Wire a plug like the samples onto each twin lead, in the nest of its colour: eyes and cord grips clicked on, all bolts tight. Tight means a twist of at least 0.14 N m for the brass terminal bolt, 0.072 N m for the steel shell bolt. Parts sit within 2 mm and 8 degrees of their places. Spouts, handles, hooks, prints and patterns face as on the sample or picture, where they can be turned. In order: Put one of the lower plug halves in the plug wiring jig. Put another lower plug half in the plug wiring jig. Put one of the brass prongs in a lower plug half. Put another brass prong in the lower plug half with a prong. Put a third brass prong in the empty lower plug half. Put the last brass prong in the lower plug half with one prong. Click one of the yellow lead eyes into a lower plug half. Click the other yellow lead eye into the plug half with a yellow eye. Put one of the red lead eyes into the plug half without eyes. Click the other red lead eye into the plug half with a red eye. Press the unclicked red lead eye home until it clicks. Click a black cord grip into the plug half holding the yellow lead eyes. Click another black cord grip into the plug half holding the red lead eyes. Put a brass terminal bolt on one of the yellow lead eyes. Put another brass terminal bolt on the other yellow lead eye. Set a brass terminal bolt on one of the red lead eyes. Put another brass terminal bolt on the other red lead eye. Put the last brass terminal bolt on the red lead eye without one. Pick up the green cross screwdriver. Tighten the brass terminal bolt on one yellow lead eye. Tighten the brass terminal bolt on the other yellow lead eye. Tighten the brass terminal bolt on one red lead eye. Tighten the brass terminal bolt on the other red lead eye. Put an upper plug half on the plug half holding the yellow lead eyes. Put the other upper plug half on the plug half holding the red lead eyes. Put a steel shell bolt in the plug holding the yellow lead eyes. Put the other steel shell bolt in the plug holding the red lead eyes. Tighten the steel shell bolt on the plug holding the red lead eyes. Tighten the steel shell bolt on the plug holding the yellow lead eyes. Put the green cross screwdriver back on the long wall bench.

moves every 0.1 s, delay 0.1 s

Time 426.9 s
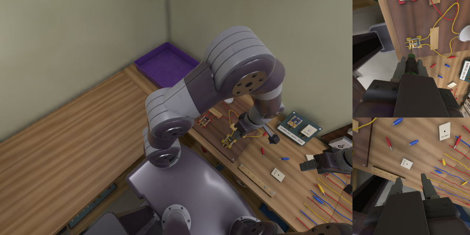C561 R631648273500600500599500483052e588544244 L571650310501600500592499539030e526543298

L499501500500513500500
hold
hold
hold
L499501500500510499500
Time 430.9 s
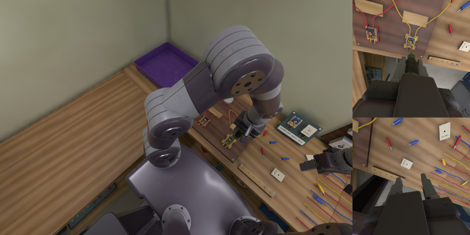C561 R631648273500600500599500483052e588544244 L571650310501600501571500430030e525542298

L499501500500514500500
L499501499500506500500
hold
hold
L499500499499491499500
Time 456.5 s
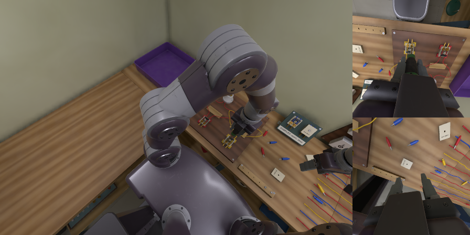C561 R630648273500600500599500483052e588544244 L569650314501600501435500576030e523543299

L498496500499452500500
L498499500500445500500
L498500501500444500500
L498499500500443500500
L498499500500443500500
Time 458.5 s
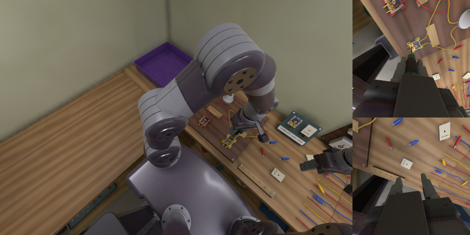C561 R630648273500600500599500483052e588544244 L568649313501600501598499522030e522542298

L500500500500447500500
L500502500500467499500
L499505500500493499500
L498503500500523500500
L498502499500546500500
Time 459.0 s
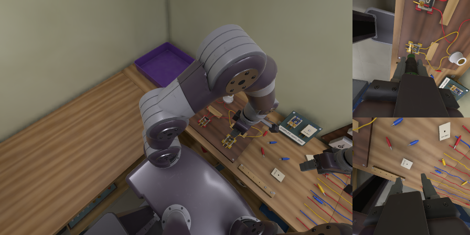C561 R631648273500600500599500483052e588544244 L568650313501600501572499569030e523543299

L498501499500557500500
L498501500500559500500
L498501500500559500500
L498501500500559500500
L499501500500559500500
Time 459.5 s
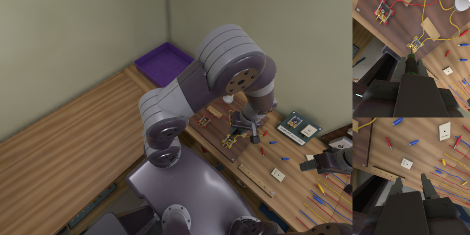C561 R631648273500600500599500483052e588544244 L568650314501600501596499471030e522543299

L499501500500559500500
L499501500500560500500
L499501501500559500500
L499501501500559500500
L499501500500559500500
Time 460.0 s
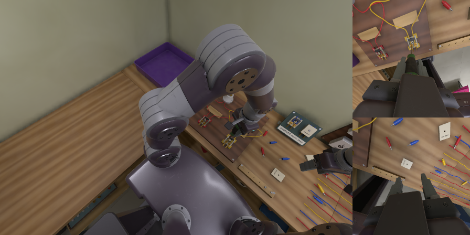C561 R631648273500600500599500483052e588544244 L568650314501600501516500401030e523543299

L499501500500559500500
L500501500500560500500
L500501500500559500500
L500501500500559500500
L500501500500559500500
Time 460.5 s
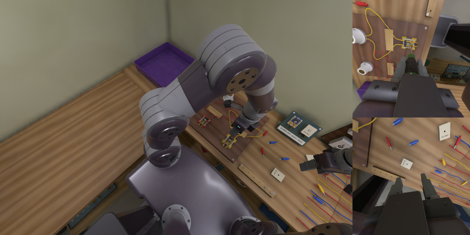C561 R631648273500600500599500483052e588544244 L568650315501600501418501442030e523543299

L500501499500559500500
L500501499500560500500
L500501499500560500500
L499501499500560499500
L499501498500555499500
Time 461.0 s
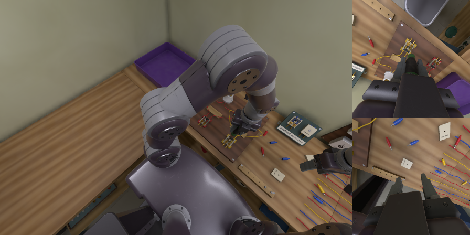C561 R631648273500600500599500483052e588544244 L569650314500600501412500548030e523543299

L499501499500534500500
L499501499500512500500
hold
hold
L499498500499496500500
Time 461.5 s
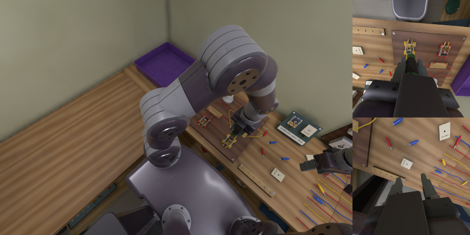C561 R631648273500600500599500483052e588544244 L569650314501600501439500579030e523543299

L499495500499489500500
L499495500500472499500
L499496500500456499500
L498498500500449500500
L498499501500447501500
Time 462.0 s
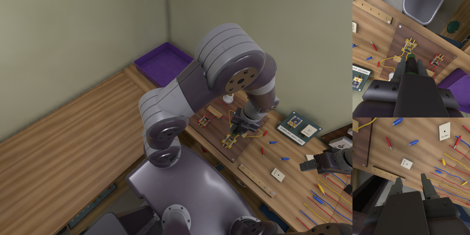C561 R630648273500600500599500483052e588544244 L568649314501600500408501539030e522542299

L498500501500447500500
L498499500500447500500
L498499499500447500500
L498499499500447500500
L498499499499447500500
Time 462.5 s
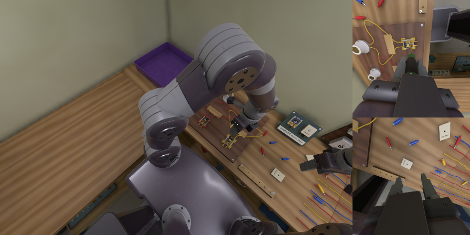C561 R630648273500600500599500483052e588544244 L568649314501600501419501442030e522542299

L498499499499447499500
L498499499500447500500
L498499499500447500500
L499499499500448500500
L499500498500447500500
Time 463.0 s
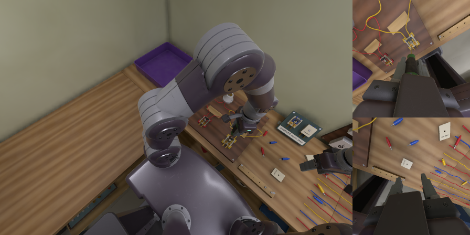C561 R630648273500600500599500483052e588544244 L567649314501600500506500400030e521542299

L499500498500447500500
L499500499499451499500
L499502499499470499500
L499504499500493500500
L499503500500519500500
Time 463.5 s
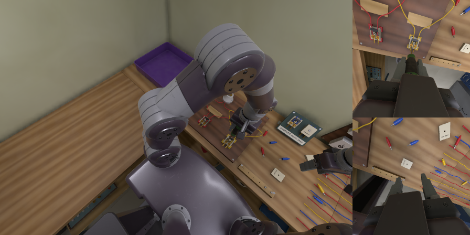C561 R630648273500600500599500483052e588544244 L568650314501600500574499432030e522542299

L499502500500539500500
L499501500500547500500
L499501500500549500500
L499501501500549500500
L499501501500546500500
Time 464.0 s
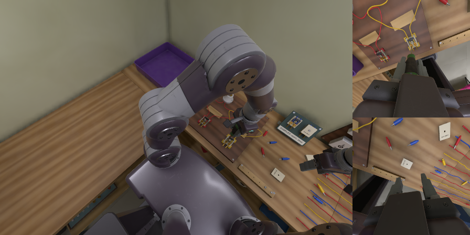C561 R631648273500600500599500483052e588544244 L568650314501600501507501400030e523543299

L499501500500528500500
L499501499499511499500
hold
hold
L500501499499510500500
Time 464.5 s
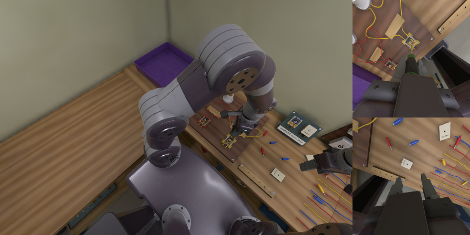C561 R631648273500600500599500483052e588544244 L568650315501600501474501404030e523543299

L500501499499518500500
L499501499499514499500
hold
hold
hold
L500501499499511500500
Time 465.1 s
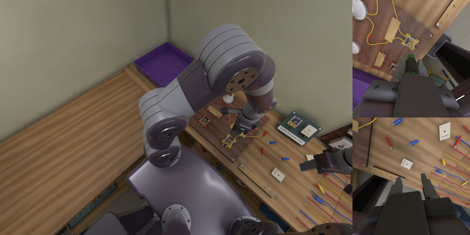C561 R631648273500600500599500483052e588544244 L568650315501600501458501409030e523543299

L500501499500519500500
L499501499500515499500
L499501499
hold
hold
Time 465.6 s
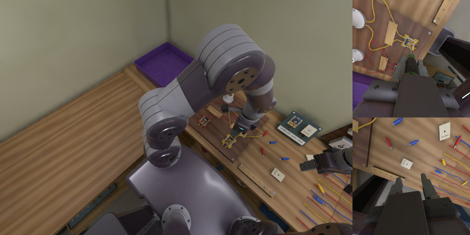C561 R631648273500600500599500483052e588544244 L568650315501600500446501416031e522543300

L499501499500491500500
L499500499500480500500
L498500499500485500500
hold
hold
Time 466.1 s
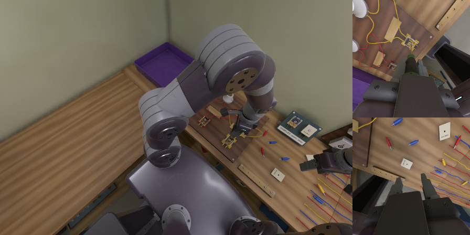C561 R630648273500600500599500483052e588544244 L568650314501600501464501407031e522543299

hold
L499499500
L499498500
L499497500
L499495500
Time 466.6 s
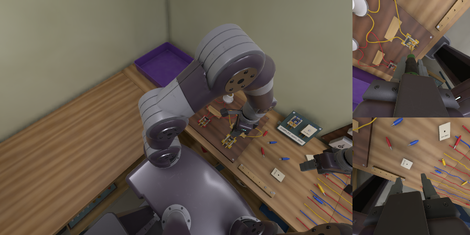C561 R630648273500600500599500483052e588544244 L568650314501600500464501407031e522543299

L499493500
L499492499
L499494499
L499496500
hold
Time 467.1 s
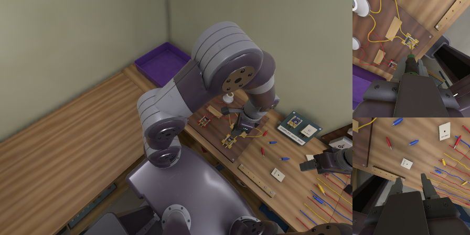C561 R630648273500600500599500483052e588544244 L568647314501600500464501407030e521542299

hold
hold
L498493500500498500500
L498487501500494500500
L495486504500484500500
L492488506500474500500
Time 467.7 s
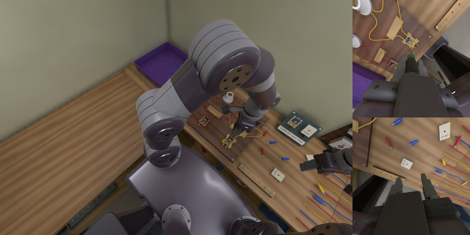C561 R630648273500600500599500483052e588544244 L567645315501600500468501405030e519540298

L491493508500468500500
L490497509500465500500
L490499510500464500500
L490499509500464500500
L489499509500463500500
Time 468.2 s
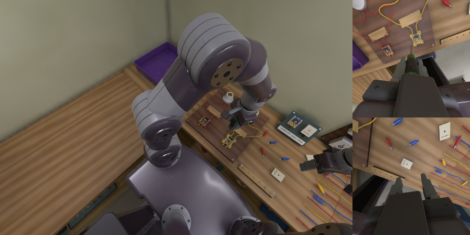C561 R631648273500600500599500483052e588544244 L563641319501600501528500404030e515539299

L489499509500463500500
L490499509500464500500
L490499510500464500500
L489499510500463500500
L489499509500463500500
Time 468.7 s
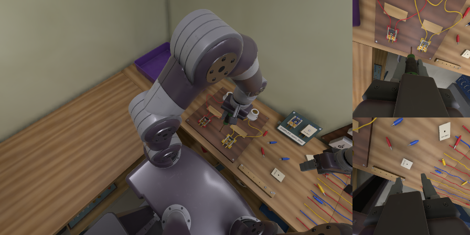C561 R630648273500600500599500483052e588544244 L558641325501600500583499445030e512538300

L490499509500464500500
L490499509500464500500
L490499509500463500500
L490499509501463500500
L489499509501464500500
